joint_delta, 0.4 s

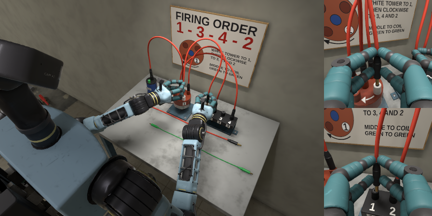R joints 7 16 -17 109 -5 -27 112, 624 -160 161, 98 20 -7, 20 -98 2, 1, tips 18 -11 131, 19 6 131, -19 9 130, -19 -14 131. L joints 23 8 -44 104 -25 -40 134, 597 -38 196, 93 -36 -8, -36 -93 0, 0, tips 18 7 131, 19 -9 132, -19 -13 131, -19 11 131. Torso joints 729. Base. Camera -8 -402 799, 54 44 -72, 57 -82 -7

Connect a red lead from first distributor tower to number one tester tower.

R480386539442375603497499t500517492i500474484m500477487r500526487 L448473535453357647576500t500482490i500528484m500524487r500474486 B500500500
